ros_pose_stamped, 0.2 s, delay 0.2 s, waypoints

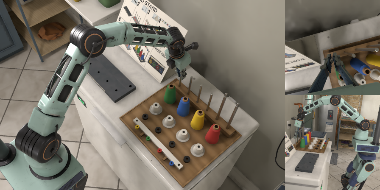R 700 -44 128, 26 -3 -96, -8 -100 0, 9. Base. Camera -35 -553 1209, 40 42 -82, 72 -70 -1
pose: {position: {x: 0.7000, y: -0.0441, z: 0.1275}, orientation: {x: 0.990, y: -0.041, z: 0.133, w: 0.008}}
gripper: {position: 0.0087}
base: {forward: 0.0000, left: 0.0000, turn_left: 0.000}

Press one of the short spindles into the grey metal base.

pose: {position: {x: 0.7000, y: -0.0441, z: 0.1575}, orientation: {x: 0.990, y: -0.041, z: 0.133, w: 0.005}}
gripper: {position: 0.0000}
base: {forward: 0.0001, left: -0.0003, turn_left: 0.000}
